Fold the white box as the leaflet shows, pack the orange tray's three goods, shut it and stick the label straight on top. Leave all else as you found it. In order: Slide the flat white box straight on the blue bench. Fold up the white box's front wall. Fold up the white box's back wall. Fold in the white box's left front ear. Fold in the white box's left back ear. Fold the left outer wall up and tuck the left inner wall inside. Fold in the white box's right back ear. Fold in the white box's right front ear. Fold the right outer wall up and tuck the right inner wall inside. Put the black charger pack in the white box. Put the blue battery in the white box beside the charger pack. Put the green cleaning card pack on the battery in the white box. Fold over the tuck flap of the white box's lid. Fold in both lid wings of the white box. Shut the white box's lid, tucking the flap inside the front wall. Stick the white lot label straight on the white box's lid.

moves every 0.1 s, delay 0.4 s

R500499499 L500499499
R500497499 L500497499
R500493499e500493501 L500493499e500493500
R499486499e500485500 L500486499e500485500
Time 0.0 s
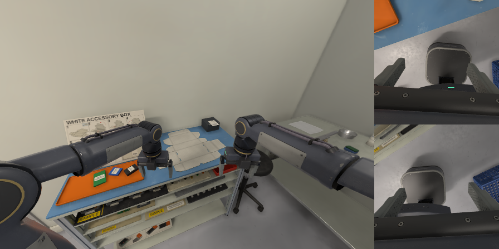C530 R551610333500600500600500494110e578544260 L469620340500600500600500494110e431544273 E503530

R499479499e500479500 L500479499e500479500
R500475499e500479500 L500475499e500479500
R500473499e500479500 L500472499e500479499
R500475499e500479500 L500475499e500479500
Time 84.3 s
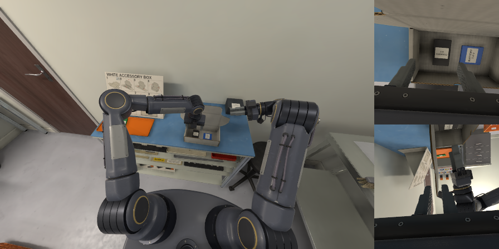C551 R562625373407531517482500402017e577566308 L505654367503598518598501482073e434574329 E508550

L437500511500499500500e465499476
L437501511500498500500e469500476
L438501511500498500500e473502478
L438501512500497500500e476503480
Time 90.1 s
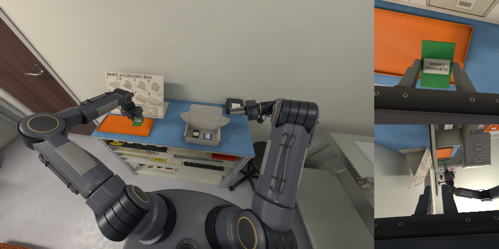C551 R562625373407532517482500402017e577566308 L429656384500598518600501492054e396575305 E508550

L580497480499504499500e536500529
L577498482500503499500e539503530
L572499485e542505529
L571499487e548507529
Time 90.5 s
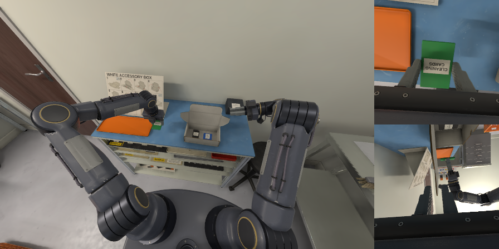C551 R562625373407532517482500402017e577567308 L459654375501598518599501485054e404571311 E508550

L570500489e551509526
L571500490e555510524
L568500492e556512520
L564501494e555513515
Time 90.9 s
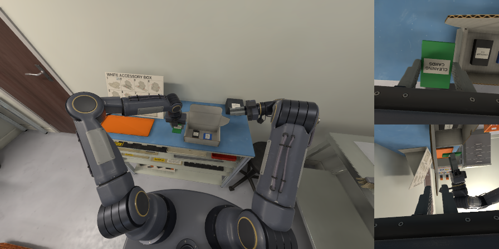C551 R562625373407532517482500402017e577566308 L491653369502598518598501482054e420571323 E508550

L556508497e552516512
L545512499e543516508
L527509500e526512505
L509503499
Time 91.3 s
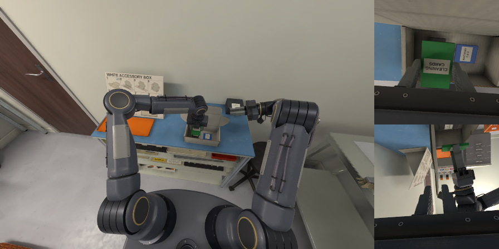C551 R562625373407532517482500402017e577566308 L523654365502598517598501482054e449577333 E508550

hold
hold
hold
hold
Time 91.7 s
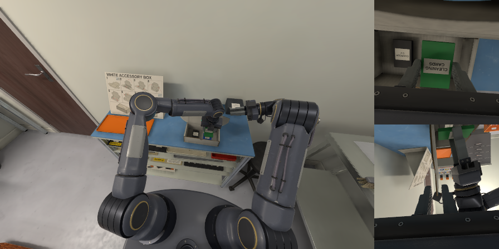C551 R562625373407531517482500402017e576566308 L536658364502598517598501482054e460581335 E508550

L498499499
L497499499
hold
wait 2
R488499502500500501500 L500513500
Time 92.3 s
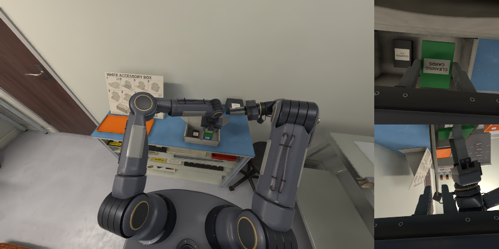C551 R562625373407531517482500402017e577566308 L536658364503598518598500482054e460581335 E508550

R477499505 L500527501
R472499506 L499534502
R474499504 L499530502e504518506
R474499503 L499521500e503515505
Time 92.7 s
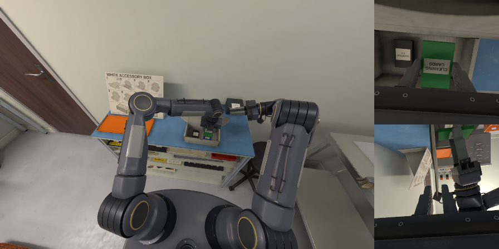C551 R562625373407531517482500402017e577566308 L535658364503598518598500482054e460581335 E508550

R477499502 L499511500
R485499500
hold
hold
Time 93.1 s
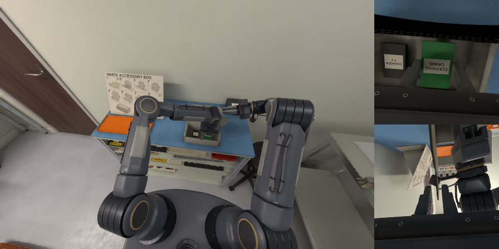C551 R551625376406531517482500402017e573565309 L535671365503598517598501482054e462586337 E508550

hold
hold
hold
L499504499500500500507
hold
